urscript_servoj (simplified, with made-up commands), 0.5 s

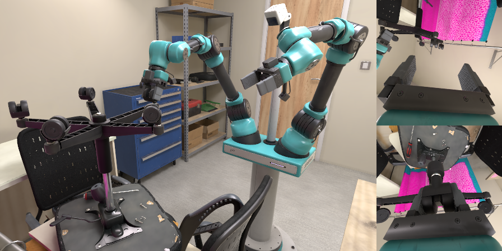R joints -15 30 74 -24 58 12, 736 -220 1212, 40 7 -91, -15 99 0, 48. L joints -13 13 91 22 25 -47, 666 188 1292, 73 -52 -45, 58 81 0, 94. Camera 1364 525 1415, -71 -62 -32, -66 76 0
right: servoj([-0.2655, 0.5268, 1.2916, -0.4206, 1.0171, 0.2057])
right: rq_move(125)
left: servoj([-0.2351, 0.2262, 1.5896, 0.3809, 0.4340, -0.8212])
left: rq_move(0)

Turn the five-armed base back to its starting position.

right: servoj([-0.3398, 0.5846, 1.2482, -0.4449, 1.0334, 0.2889])
right: rq_move(152)
left: servoj([-0.2349, 0.2262, 1.5893, 0.3821, 0.4344, -0.8222])
